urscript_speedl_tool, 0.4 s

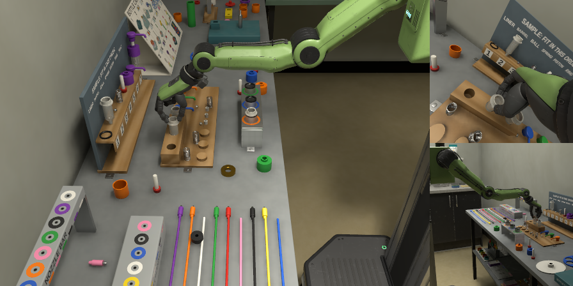R -150 749 1076, -1 100 0, -100 -1 2, 22, tips 15 28 124, 24 64 125, 6 66 126, -10 41 58. Base. Camera 857, -2 62 78, 100 3 0

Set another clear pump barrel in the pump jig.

speedl(in_tool([-0.016, -0.032, -0.111, 0.02, 0.01, 0.03]), a=5)
rq_move(240)
set_thumb([0.000, 0.000, 0.000])
set_index([0.000, 0.000, 0.000])
set_middle([0.000, 0.000, 0.000])
set_ring([0.000, 0.002, -0.004])
set_base([0.000, 0.000, 0.000])
